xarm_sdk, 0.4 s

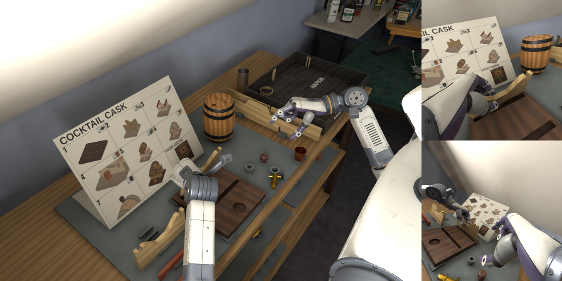R 445 -306 1010, 34 55 -76, 74 34 58, 46, tips 15 5 125, 15 88 125, 6 44 74, -10 41 66, -21 39 60. L 588 -60 902, 14 -50 -86, -97 10 -22, 6, tips 17 -37 125, 21 -59 123, 4 -57 121, -13 -71 122, -27 -73 109. Camera 118 442 1653, 48 -58 -66, -77 -63 0
right.set_servo_cartesian([444.6, -305.9, 1010.3, 142.9, -17.2, 127.4])
right.set_gripper_position(410)
right.move_thumb(15.3, 4.9, 124.6)
right.move_index(14.8, 88.4, 125.4)
right.move_middle(6.0, 43.9, 73.9)
right.move_ring(-9.9, 40.5, 66.4)
right.move_little(-21.3, 38.6, 60.0)
left.set_servo_cartesian([588.3, -59.7, 902.4, -165.9, -27.9, -102.6])
left.set_gripper_position(50)
left.move_thumb(17.4, -37.2, 125.1)
left.move_index(21.5, -58.6, 123.3)
left.move_middle(4.2, -57.1, 121.0)
left.move_ring(-12.6, -71.0, 121.7)
left.move_little(-27.4, -73.0, 109.2)

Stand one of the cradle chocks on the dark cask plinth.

right.set_servo_cartesian([444.8, -305.6, 1010.6, 142.8, -17.2, 127.4])
right.set_gripper_position(408)
right.move_thumb(15.3, 5.2, 124.6)
right.move_index(14.8, 89.1, 125.4)
right.move_middle(6.1, 44.1, 73.5)
right.move_ring(-10.0, 40.7, 65.8)
right.move_little(-21.0, 38.5, 59.8)
left.set_servo_cartesian([586.7, -57.8, 892.5, -166.5, -29.4, -104.5])
left.set_gripper_position(0)
left.move_thumb(18.3, -67.1, 112.0)
left.move_index(20.4, -46.0, 118.1)
left.move_middle(4.4, -44.5, 113.6)
left.move_little(-27.3, -72.9, 109.2)
